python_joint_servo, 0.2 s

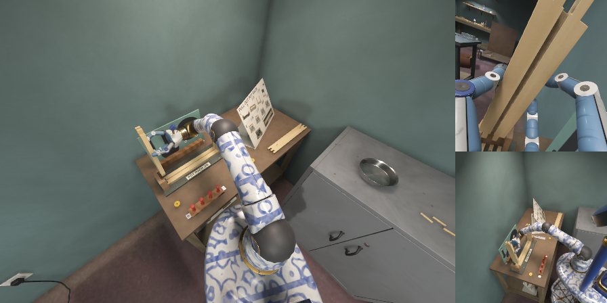R joints -10 68 10 63 76 98 -28, 516 373 253, -48 88 6, 86 48 -19, 55, tips 0 -50 147, 26 15 145, -22 15 145. Torso joints 520. Base. Camera 14 134 778, 61 -14 -78, -22 -97 0
arm.servo_j([-0.169, 1.179, 0.178, 1.093, 1.321, 1.706, -0.490])
arm.gripper.move(0.055)
arm.move_thumb(0.000, -0.050, 0.147)
arm.move_index(0.026, 0.015, 0.145)
arm.move_middle(-0.022, 0.015, 0.145)
torso.move(0.520)
base.move(0.000, 0.000, 0.000)

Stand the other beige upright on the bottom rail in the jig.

arm.servo_j([-0.170, 1.186, 0.178, 1.090, 1.321, 1.703, -0.493])
arm.gripper.move(0.040)
arm.move_thumb(0.000, -0.029, 0.143)
arm.move_index(0.028, 0.005, 0.144)
arm.move_middle(-0.020, 0.001, 0.142)
